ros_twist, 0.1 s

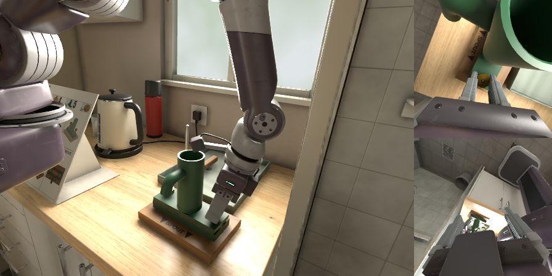R 343 -112 323, 3 43 -90, -80 -53 -28, 94. L 324 386 72, -30 -7 -95, -24 97 1, 27. Base. Camera 493 44 375, -47 81 -35, 85 52 6

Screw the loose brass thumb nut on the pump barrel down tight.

right_twist: {linear: {x: 0.000, y: 0.000, z: 0.000}, angular: {x: 0.00, y: 0.00, z: 0.00}}
right_gripper: {position: 0.094}
left_twist: {linear: {x: 0.002, y: -0.006, z: 0.005}, angular: {x: 0.02, y: -0.01, z: -2.23}}
left_gripper: {position: 0.019}
cmd_vel: {linear: {x: 0.000, y: 0.000}, angular: {z: 0.00}}
